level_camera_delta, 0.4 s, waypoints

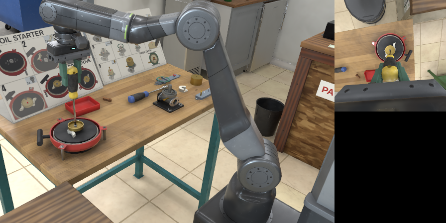R -255 438 903, 0 100 0, -73 0 -69, 31. Base. Camera 669, 4 50 86, 100 -8 0

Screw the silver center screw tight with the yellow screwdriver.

R504503501500607500490 B500500500
